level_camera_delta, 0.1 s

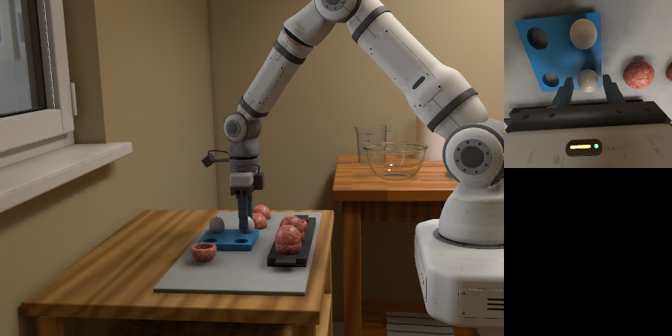R -30 386 1428, -1 100 1, 16 0 99, 50. Base. Camera 440, -1 18 98, 100 4 0

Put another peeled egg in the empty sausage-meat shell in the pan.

R500500500500500501479 B500500500
